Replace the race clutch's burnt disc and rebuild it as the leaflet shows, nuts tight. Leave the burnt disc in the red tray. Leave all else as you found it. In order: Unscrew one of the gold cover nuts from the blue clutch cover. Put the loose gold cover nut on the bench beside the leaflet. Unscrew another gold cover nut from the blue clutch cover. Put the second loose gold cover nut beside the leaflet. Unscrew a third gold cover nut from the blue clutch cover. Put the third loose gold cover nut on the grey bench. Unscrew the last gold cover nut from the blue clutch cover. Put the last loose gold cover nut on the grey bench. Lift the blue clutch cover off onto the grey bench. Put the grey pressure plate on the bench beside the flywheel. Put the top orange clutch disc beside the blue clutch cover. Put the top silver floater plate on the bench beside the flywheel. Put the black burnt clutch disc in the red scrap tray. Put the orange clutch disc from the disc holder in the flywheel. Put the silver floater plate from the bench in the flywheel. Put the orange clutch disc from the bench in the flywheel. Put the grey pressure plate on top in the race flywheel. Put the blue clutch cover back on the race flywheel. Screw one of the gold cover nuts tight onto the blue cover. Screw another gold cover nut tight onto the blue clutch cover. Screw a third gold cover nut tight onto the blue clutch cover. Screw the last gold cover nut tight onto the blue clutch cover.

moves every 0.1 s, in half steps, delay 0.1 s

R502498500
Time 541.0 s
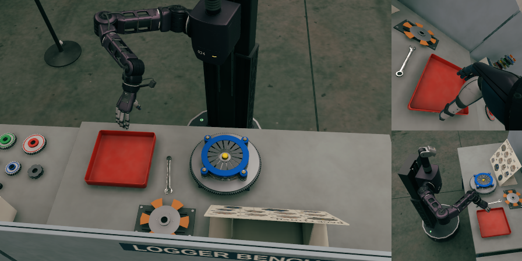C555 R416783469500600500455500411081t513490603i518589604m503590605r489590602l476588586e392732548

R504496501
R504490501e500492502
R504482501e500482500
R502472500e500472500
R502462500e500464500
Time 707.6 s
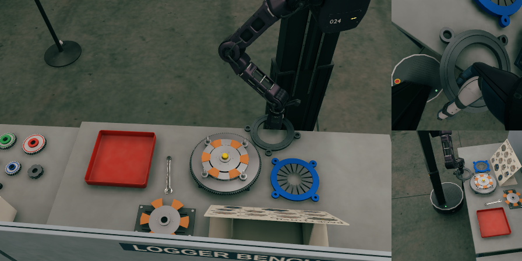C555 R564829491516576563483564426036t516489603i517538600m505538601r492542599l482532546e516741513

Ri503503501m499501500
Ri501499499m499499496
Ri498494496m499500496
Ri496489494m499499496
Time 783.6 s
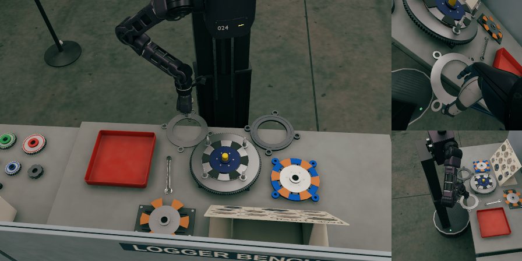C555 R470811497508594533487534407044t513500603i512577602m506537562r492534556l482533550e417731534

R515450472492512497500t500515499i501484497m500500498r500500498l500500498e494494496
R523464456484526493500t499501496i500499496m499500500r500501500l501500500
R530476445480532493500t500508498i502491496m500500499r500500499l500500499
R532482440477534492500t501517494i503484493m500500498r500500498l500501498
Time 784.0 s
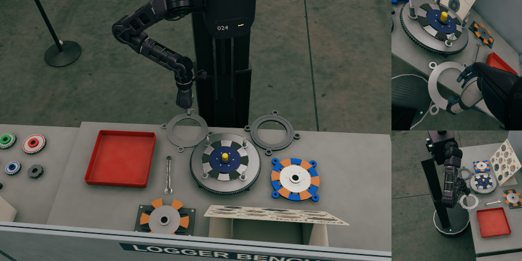C555 R473800490514596526478529407024t513514594i513564594m505537561r492534555l482533549e418731535

R533488437477534492500t500495498i500505498m500500501r500500501l500500501
R532488435477536492500l500500501
R534488435477536492500t499486499r500500502
R536486434477534492500
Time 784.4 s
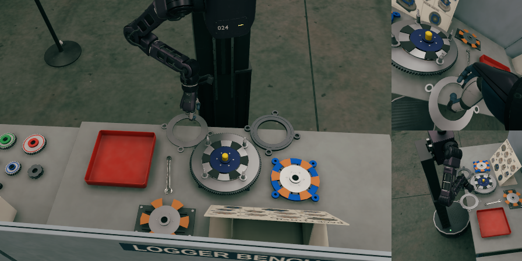C555 R479797478523597507458517411027t513512592i514567591m505537562r492534555l482533550e429739539

R537488436477534492500e585546520
R535488436477534492500e581544508
R535488436477536492500e576540495
R535488436477534492500
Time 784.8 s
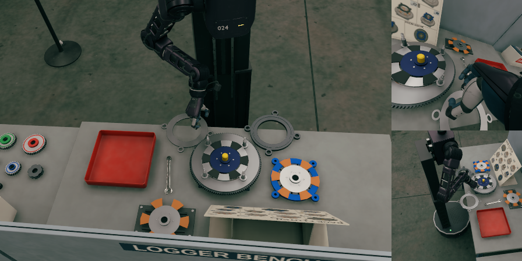C555 R486795465528595487439507421031t513509591i513570591m505537562r492534556l482533550e444748540

R535492436477534492500
R539500437480532493500
R551516428485522495500
R562532419e574534432
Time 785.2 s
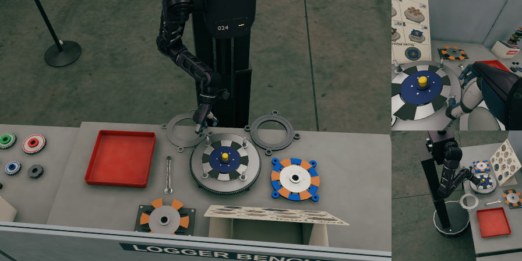C555 R492794452528591468423501436031t512509591i513570591m505537562r492534556l482533550e460754535

R568546412e567530415
R566548417e561522417
R545534445e542512444
hold
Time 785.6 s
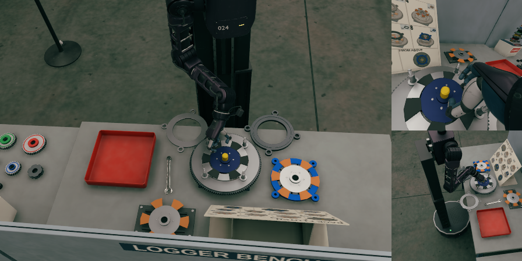C555 R503801438527590466422500437031t512509591i513570591m505537562r492534556l482533550e470759523

R504502499
hold
hold
hold
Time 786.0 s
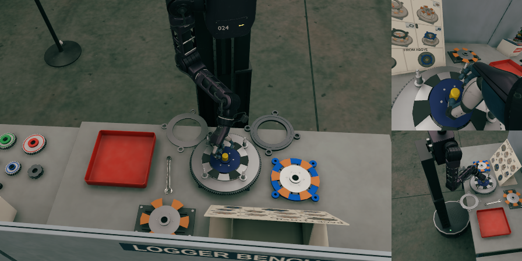C555 R506803435528590466422500437031t512509591i513570591m505537562r492534556l482533550e472759520

R502516499
R502532499
R500540500
R499538498e491502484
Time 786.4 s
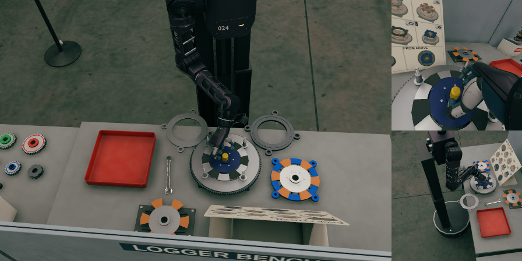C555 R506807435528590466422500437031t512509591i513570591m505537562r492534556l482533550e472759519

R501532497e485502478
R501524497e484502481
R504524500e493502488
R506524498m500500504
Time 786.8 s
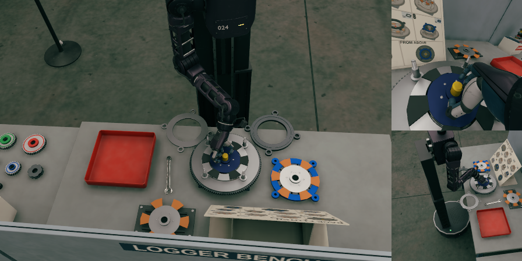C555 R505811435527590465422499437031t512509591i513570591m505537559r492534556l482533550e470759517

R507514495m500500503
hold
hold
Rm500500503
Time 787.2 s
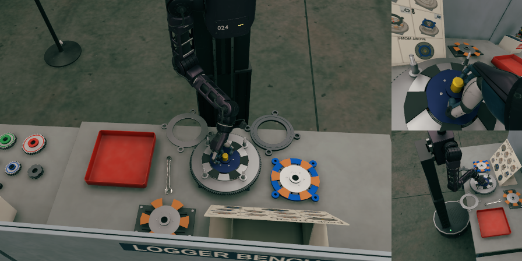C555 R505814435528590466422500437031t513510591i513570591m505536561r492534556l482533550e470760516

Rt500499500
Rt500505499i500495500m500500502
Rm500500501
Rt500505500i500495500
Rt500504500
Rt501509499i502490498m500501500r500500499l500500499
Rt502520495i504481492m500500498r500500497l500500498
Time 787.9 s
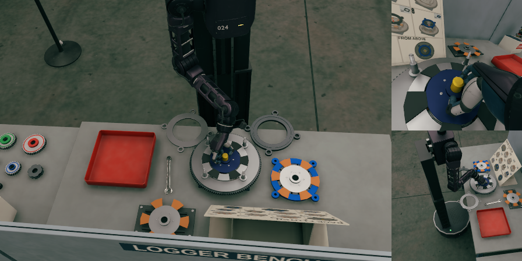C555 R505814435528590466422500437024t513514590i513565591m505536561r492534555l482533550e470760516

Rt503527490i505474486m500500497l501500498
Rt503527490l501500498
Rt503528489i504473486m500500497r500500498l501501498
Rr500500498l500500498
Rm500500497r500500498l500500498
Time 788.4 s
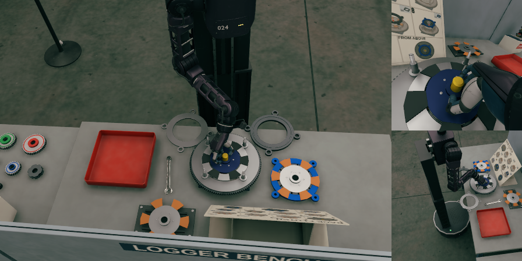C555 R505814435528590466422500437023t513515591i514565591m505537557r492534552l483533547e470760516

Rr500500498l500500498
hold
Rm500500498r500500498l500501498
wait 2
R504500494t504527488m500501499r499501499l500501499
R504498494
R504494494
R504492494
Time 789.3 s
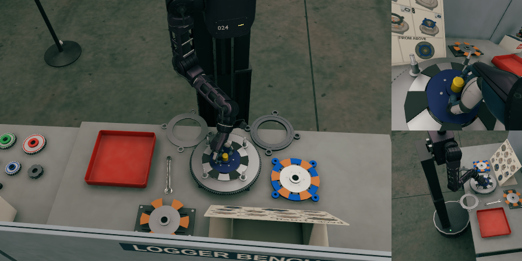C555 R505814435528590466422500437023t513515591i514565591m505538553r491534548l482535543e470760516

R504486494r500501499
R504482494
R504478494
R505474496
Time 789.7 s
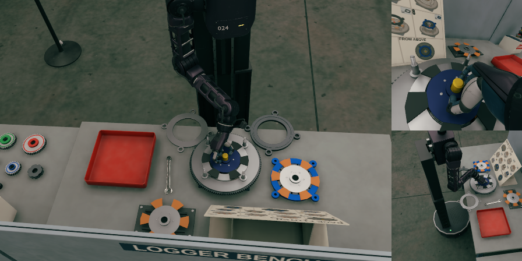C555 R505813435528590466422500437023t513515592i514564592m505538553r491535547l482535543e470760517

R505468496t504528486r500501499
R505464496
R505456496
R505448496
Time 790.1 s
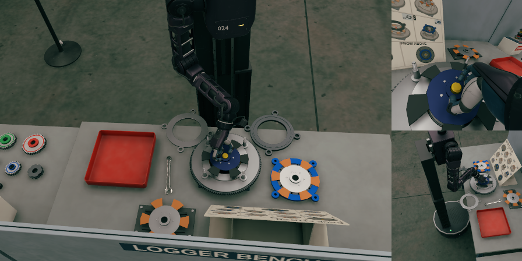C555 R505807435528590466422500437023t512515592i514564592m505538553r492536547l482535543e469759518

R503440497e497498499
R502440499e497500499
R501456502e497500499
R503478501
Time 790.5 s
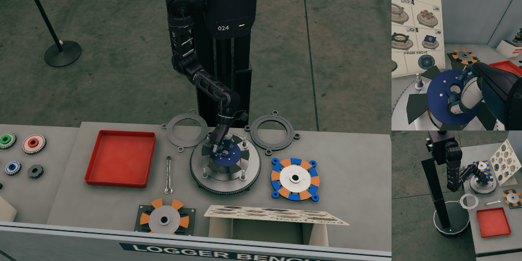C555 R505798434528590466422500437023t513515593i514564592m505538553r492536547l482535543e469759518

hold
hold
hold
R465494505500504500500
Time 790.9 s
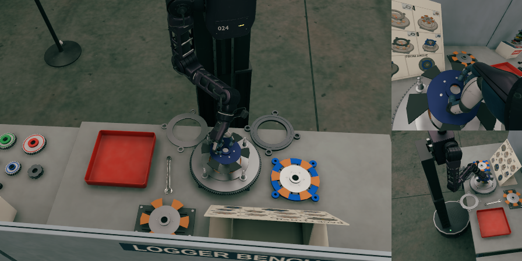C555 R505796434528590466422500437023t513515593i514564592m505538553r492536547l482535543e469759518

R428492509500506500500
R402492514500506500500e428488525
R400492514500506500500t504528484i505474486e440486533
R404492513500506500500e453484538
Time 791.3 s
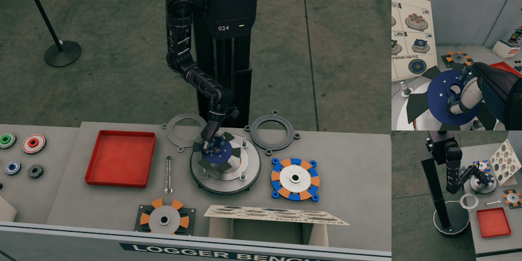C555 R495795436527590465421500439023t514515593i514564592m505538553r492536547l482535543e461758521

R406492512500508500500e454480536
R408492511499508503500e441478526
R405494510499508503500
R400500508500508500500
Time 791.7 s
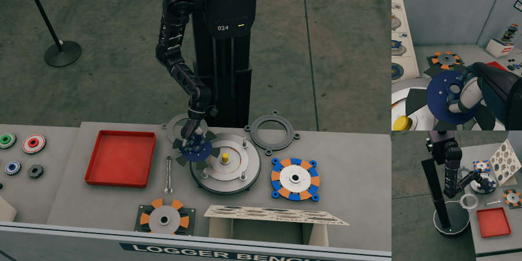C555 R476794438525590464418500443022t517516592i513565592m505538553r492536547l482535543e451755528

R397506507500508500500
R397508507501508502500e439466516
R399510506499510503500t499527485i506473485e442466512
R399510506501510502500
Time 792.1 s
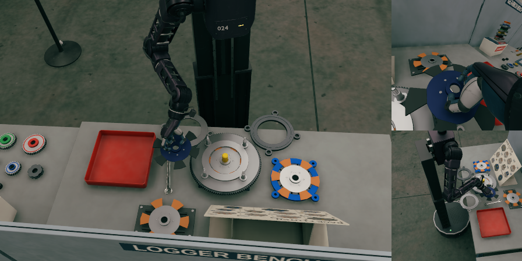C555 R453795440523590463415500447022t517517592i513565593m505538553r492536547l482535543e437747532

R399512506500510500500
R399512506500508500500
R398512504498508501500e456466503
R397510507501510502500e456466498
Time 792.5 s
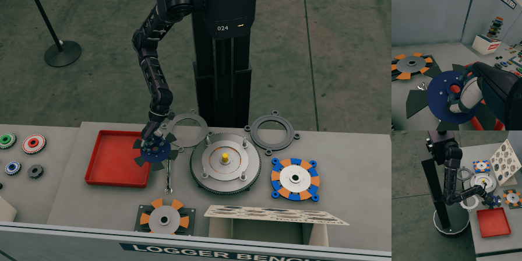C555 R433798441521590461412501453022t515517592i513565593m505538553r492536547l482535543e428741533

R397512507501510502500e459468495
R400514508501510502500e467474494
R404518508499508503500e473478492
R420528515
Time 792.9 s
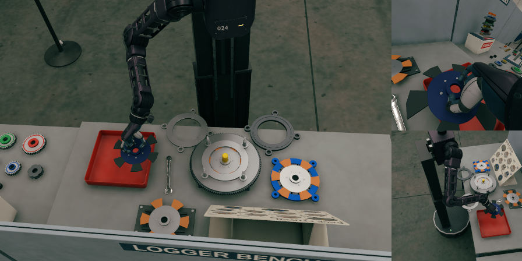C555 R416801442519590460410500457022t515517592i513565593m505538553r492536547l482535543e422737532

R435538520500502500500
R447548524
R455552522t500526485i506472483
R471548518
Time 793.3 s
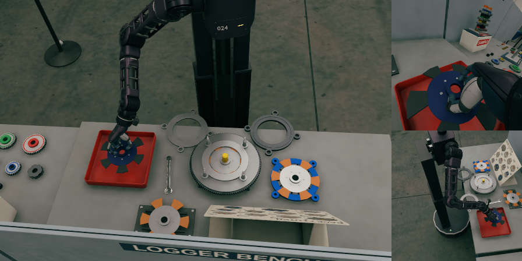C555 R400810446518590460409500459022t515517592i513565593m505538553r492536547l482535543e421736530

R487538510
R500532504
R503532501
R504534500
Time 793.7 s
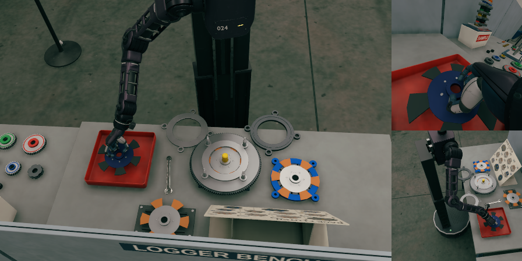C555 R397817447518590460409500459022t513517592i514565593m505538553r492536547l482535543e424739528

R502532499
R502522499
R503514501
R503508501
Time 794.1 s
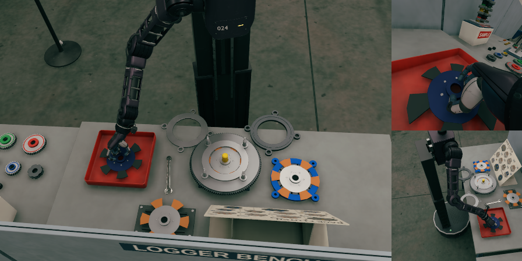C555 R397824447518590460409500459022t513517592i514566593m505538553r492536547l482535543e428743525

R503508501
R502506499
R503506501
hold
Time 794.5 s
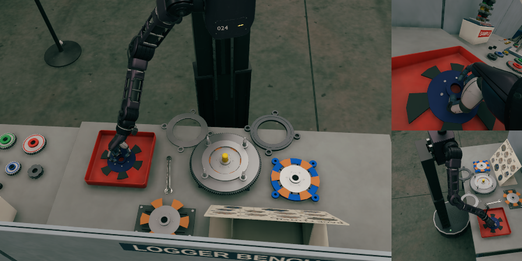C555 R397826447518590460409500459022t513517592i514566593m505538553r492536547l482535543e429745524

hold
R502502499t501522491i503476489
Rt500508498i501491498
Rt501499500i501501500
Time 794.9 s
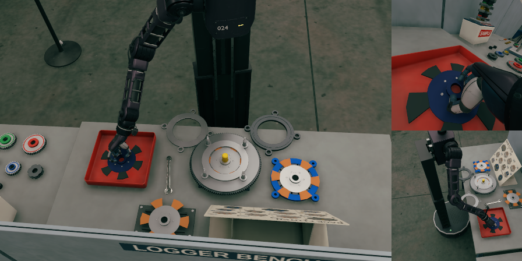C555 R397827447518590460409500459022t513517592i513566593m505538553r492536547l482535543e429745523

Rt500497500i501504500
Rt500495499i500506500
Rt498491499i499508502m500499504r500499503l500499503
Rt498493499i499503500m500499506
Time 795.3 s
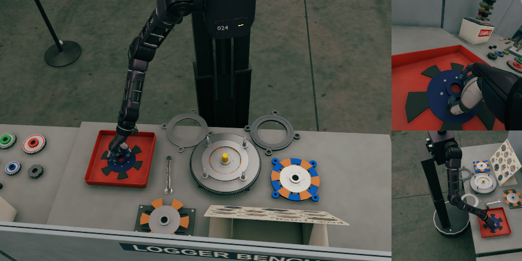C555 R397827447518590460409500459030t513512591i513571593m505537554r492536547l482535543e429745523

Rt500497500i499499499m500499506r500498506l500498505
Ri500497498m500500505r500499503l500499503
Rt501501500i500498498m500500504l500500502
Rr500500502l501500501
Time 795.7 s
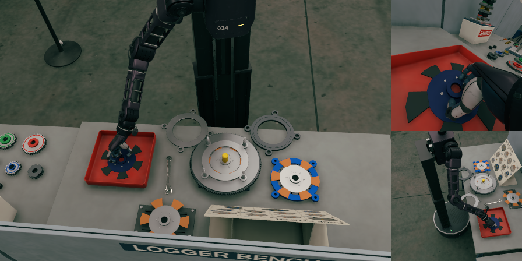C555 R397827447518590460409500459032t512509591i513570592m505536560r492534552l482533548e429745523

Rl501500501
Rl500500501
R502496499r500500502l500500501
R502492499l500500501
R503488501
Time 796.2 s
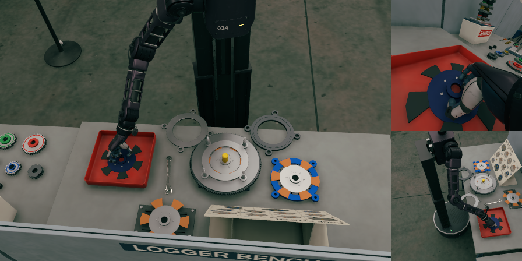C555 R397827447518590460409500459031t513509591i513570591m505536562r492534554l482533549e429745523

R503484501
R503474501
R502462499
R500446500e464464523
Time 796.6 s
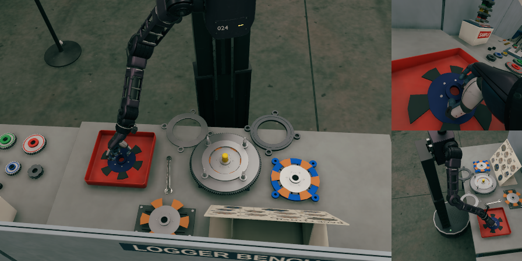C555 R397822448518590460409500459031t513509591i513570591m505536562r492534555l482533550e427742526

R501436497e458458523
R504454499
R504478499
hold
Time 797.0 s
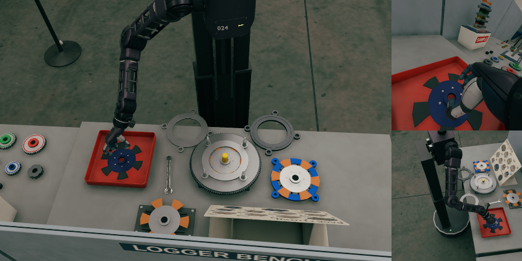C555 R397813448518590460409500459031t513509591i513570591m505536562r492534555l482533550e421737530

hold
hold
R502476499
R502452499
R505440496
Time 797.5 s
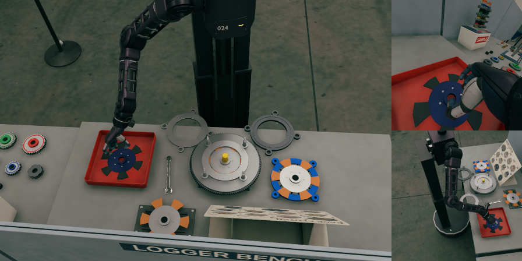C555 R397811447518590460409500459031t513509591i513570591m505536562r492534555l482533550e419734531

R512446487
R530460458500496500500
R551476428500492500500e490506452
R566486407500490500500e498520430
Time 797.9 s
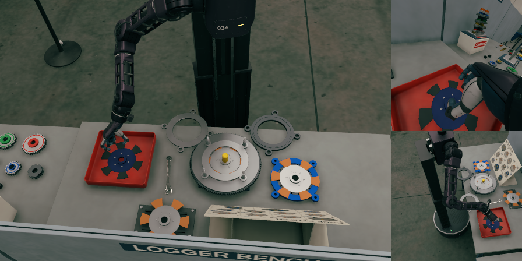C555 R401801443518590460409500458031t513509591i513570591m505536562r492534555l482533550e416732529

R571492398500488500500
R573494397500488500500
R575496397500488500500
R574494399500488500500
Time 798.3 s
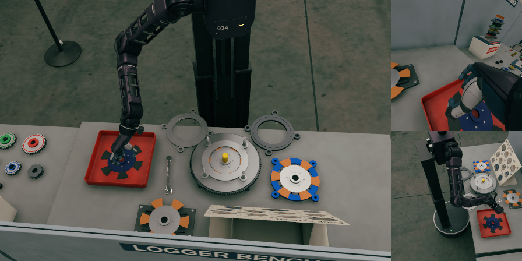C555 R414800424521590461413500452031t513509591i513570591m505536562r492534555l482533550e419738513

R574496399500488500500e535526410
R572494400500488500500e539520409
R574496399500490500500e545518409
R574494399500490500500
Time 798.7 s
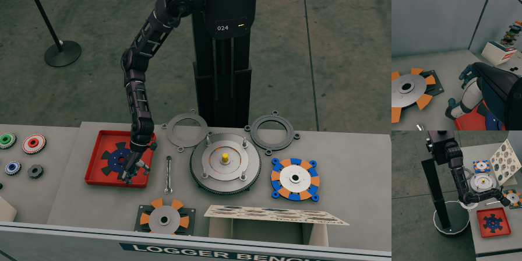C555 R428799404524590463417500445031t513509591i513570591m505536562r492534555l482533550e427743496

R574494399500488500500
R572494400500488500500
R569494408500490500500
R548494438500494500500
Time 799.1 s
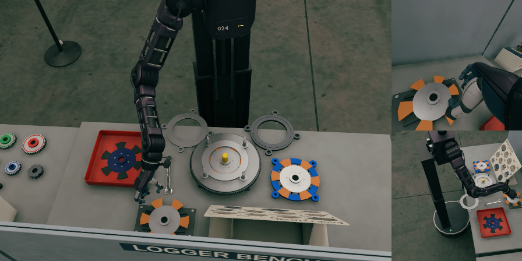C555 R441799384527590466421500439031t513509591i513570591m505536562r492534555l482533550e439744477

R522496474
hold
hold
hold
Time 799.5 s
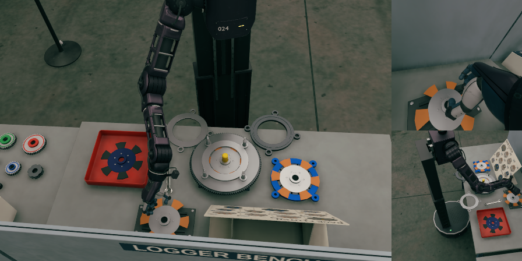C555 R446798378528590466422500437031t513509591i513570591m505536562r492534555l482533550e442743474

hold
hold
R501500504
hold
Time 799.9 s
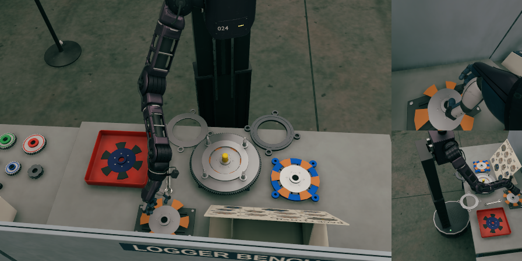C555 R446798379528590466422500437031t513509591i513570591m505536562r492534555l482533550e442744474

hold
hold
hold
R503504501
R503516501e496514500
